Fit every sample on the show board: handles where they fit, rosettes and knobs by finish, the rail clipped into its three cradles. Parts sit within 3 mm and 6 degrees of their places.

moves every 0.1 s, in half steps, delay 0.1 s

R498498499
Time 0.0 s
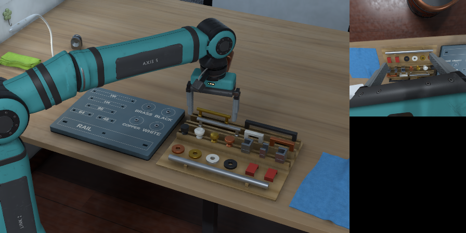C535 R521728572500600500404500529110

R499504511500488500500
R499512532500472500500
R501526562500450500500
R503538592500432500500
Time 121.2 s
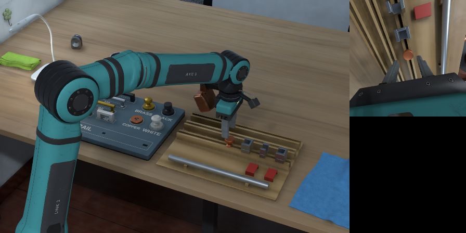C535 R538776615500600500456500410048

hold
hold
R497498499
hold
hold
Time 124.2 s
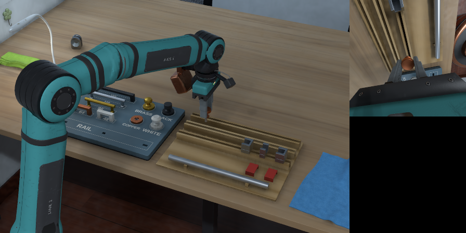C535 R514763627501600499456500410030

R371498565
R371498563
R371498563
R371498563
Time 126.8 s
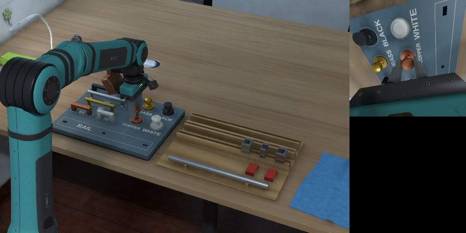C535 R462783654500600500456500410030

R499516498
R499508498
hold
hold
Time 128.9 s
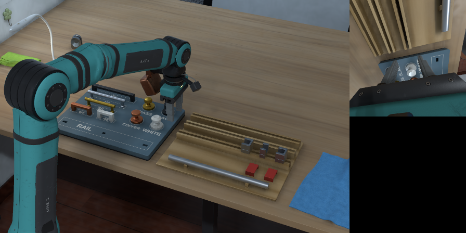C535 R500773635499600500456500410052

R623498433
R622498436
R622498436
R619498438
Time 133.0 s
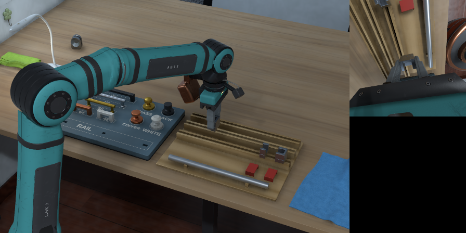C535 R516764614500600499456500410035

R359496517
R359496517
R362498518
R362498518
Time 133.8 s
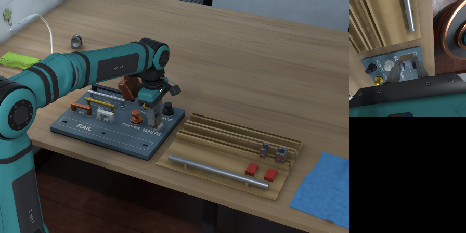C535 R475766619501600500456500410035

R462564505
R483562502
R493548499
R496534497
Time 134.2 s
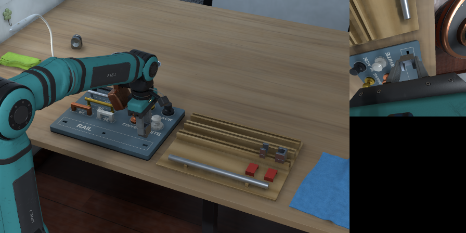C535 R471777620500600500456500410035

R499520498
hold
hold
hold
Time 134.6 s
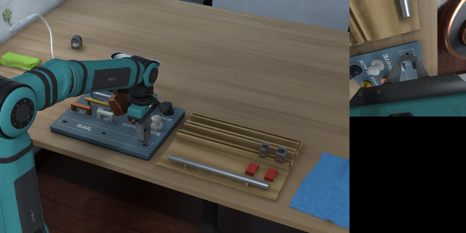C535 R471780620500600500456500410035

hold
R497506499
R498512501
R498518501
R499516498
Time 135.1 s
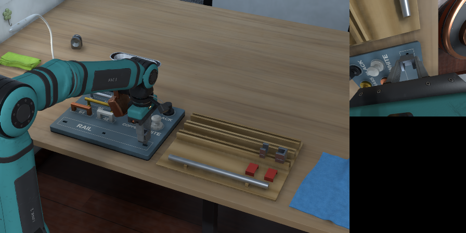C535 R471782620500600500456500410035

R499518498
R499518498
R499520498
R499518498
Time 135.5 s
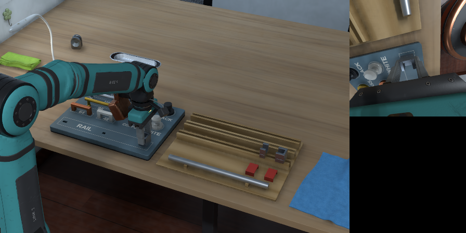C535 R471785620500600500456500410035

R499512498
hold
R497506499
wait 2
R497506499500500500512
hold
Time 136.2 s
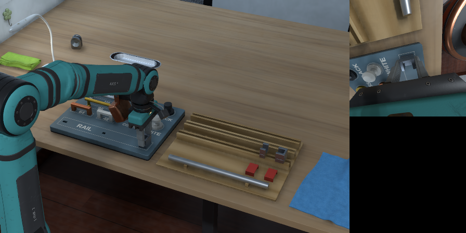C535 R471786620500600500456500410035

hold
R499500498
R499486498
R499466498
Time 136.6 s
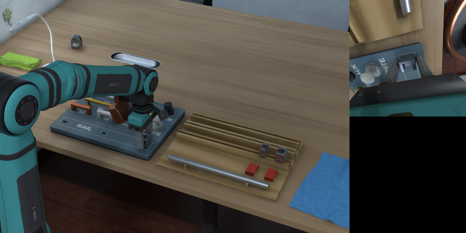C535 R471787620500600500456500410047

R512440497
R531418491
R563420487502500499505
R595442480
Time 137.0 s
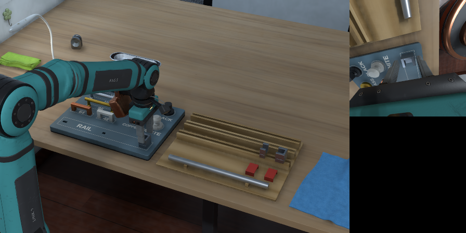C535 R474778620500600500456500410047

R617470476
R630488475
R631494472
R633498471
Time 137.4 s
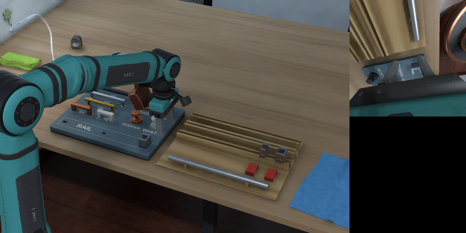C535 R493772616500600501456500410052

R634496473
R634498473
R634498473
R634498473
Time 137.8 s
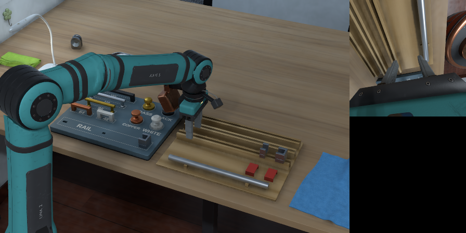C535 R515772612499600501456500410052

R632498474
R632498474
R627498474
R621498474
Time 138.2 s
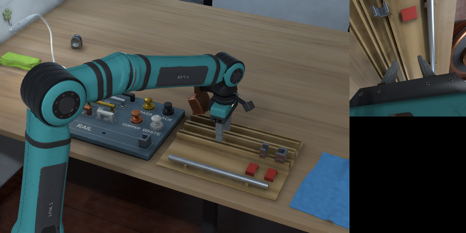C535 R538772607499600501456500410052

R609500478
R595500480
R579504484
R562506485
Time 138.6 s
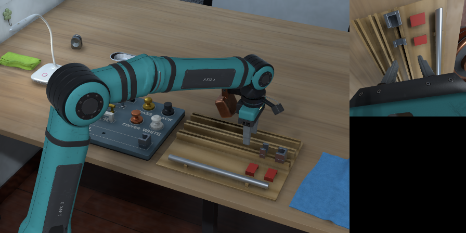C535 R556773604500600501456500410052

R544508490499500498500
R526512494
R512510497
hold
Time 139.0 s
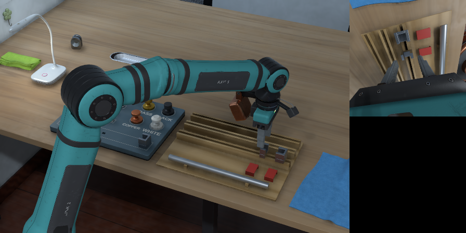C535 R564774603500600500456500410052

hold
hold
hold
R497510499
R497522499
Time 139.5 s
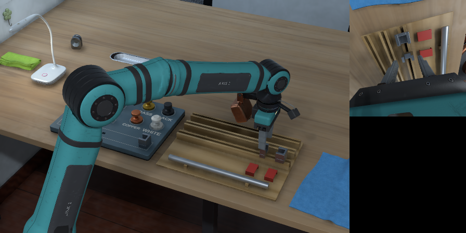C535 R564775602500600500456500410052

R497534499
R497536499
R497530499
R497522499
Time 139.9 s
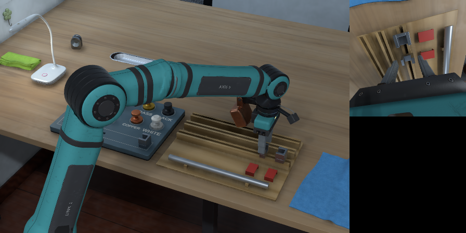C535 R564782602500600500456500410052

hold
R499504498
hold
R497498499500500500460
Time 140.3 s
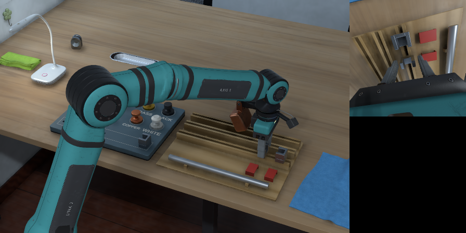C535 R564784602500600500456500410052

R497496499500500500460
R497496499500500500460
R499496498500500500490
R499494498500500500490
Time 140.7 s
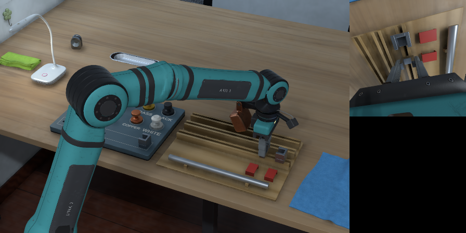C535 R564784602500600500456500410035

R497476499500500500490
R496450500
R487416502
R471396505
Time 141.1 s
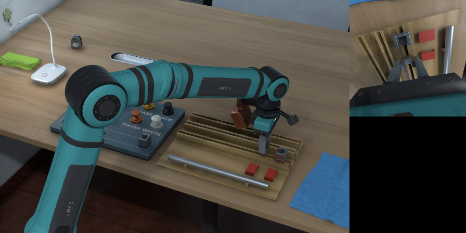C535 R563778603500600500456500410035

R438406515
R403432525
R378464533
R368484535
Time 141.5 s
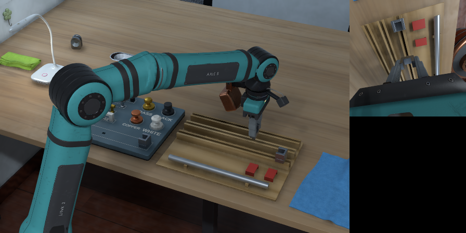C535 R550765606500600500456500410035

R364494535
R363496534
R363496534
R363496533
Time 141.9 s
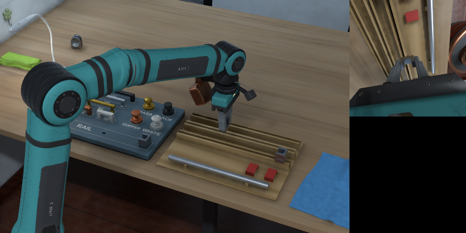C535 R528765612501600500456500410035

R364498535
R364498535
R364498535
R362498536
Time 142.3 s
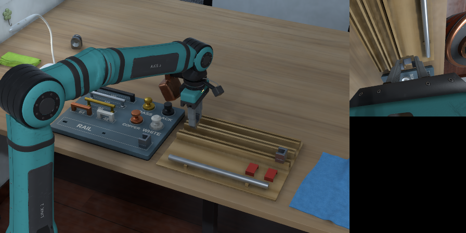C535 R505765618501600500456500410035

R362496536
R362496536
R364498535
R364498535
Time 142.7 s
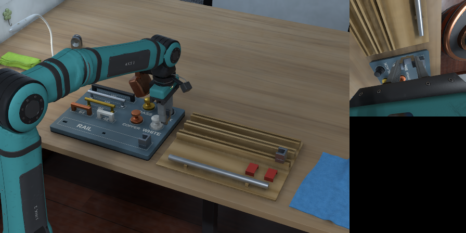C535 R482765624501600500456500410035

R364498535
R362498536
R362498536
R364500535
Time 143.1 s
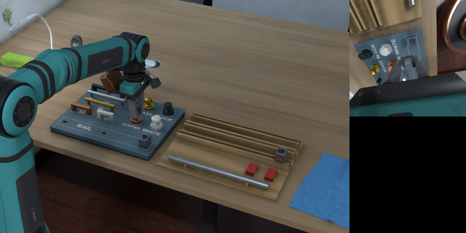C535 R460765631501600500456500410035

R372508534
R385520529
R411540523
R439554516
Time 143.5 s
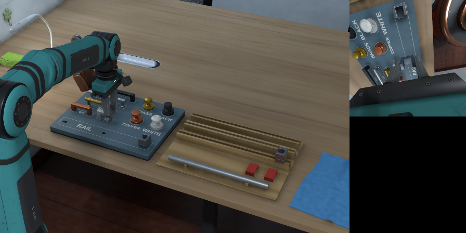C535 R440768636501600500456500410035

R467560510
R486556503
R496544500
R499530498
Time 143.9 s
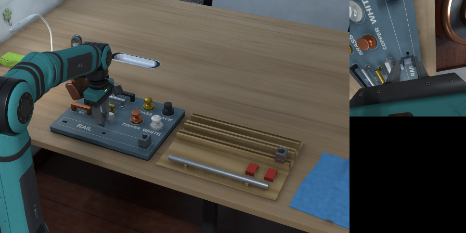C535 R436778637500600500456500410035

hold
R499504498
hold
hold
R499506498
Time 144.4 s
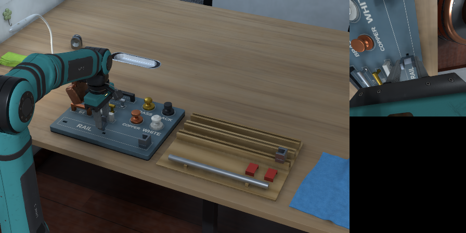C535 R436780637500600500456500410035

R499512498
R500518500
R500518500
R499518498
